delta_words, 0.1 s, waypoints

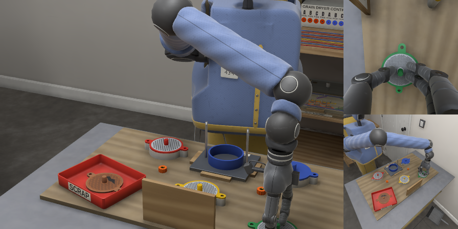R 253 831 1186, 0 100 0, 42 0 91, 25, tips 0 -25 176, 15 23 178, -15 23 178. Base. Camera 874, 0 41 91, 100 1 0

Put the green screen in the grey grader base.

R right 0 cw 1 close 7t500504500i500496500m500496500 B500500500
